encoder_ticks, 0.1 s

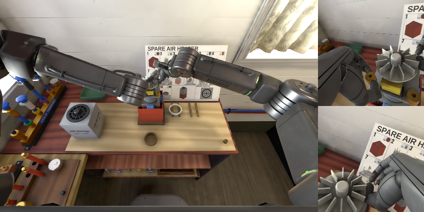R joints 75 30 -79 100 49 -61 83, 578 7 1028, 0 44 -90, 100 0 0, 0, tips 14 30 91, 15 49 91, 5 37 62, -8 34 55, -18 33 50. L joints 109 27 -121 122 49 -80 161, 511 70 1022, 33 -33 -88, -70 -72 1, 6, tips 15 -26 91, 15 -51 92, 6 -38 53, -9 -36 47, -18 -35 43. Torso joints 769. Base. Head 0 53. Camera 129 -1 1431, 60 0 -80, 0 -100 0
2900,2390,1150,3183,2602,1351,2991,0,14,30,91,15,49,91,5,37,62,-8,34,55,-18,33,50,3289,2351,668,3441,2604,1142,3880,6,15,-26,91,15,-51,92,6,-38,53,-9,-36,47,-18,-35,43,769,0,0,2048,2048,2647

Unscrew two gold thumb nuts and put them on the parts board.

2903,2395,1149,3171,2636,1379,2936,1,15,28,90,15,50,91,5,37,62,-8,34,55,-18,33,50,3289,2352,667,3441,2604,1142,3880,0,16,-36,87,17,-40,86,6,-38,53,-9,-37,47,-18,-35,43,769,0,0,2048,2048,2647
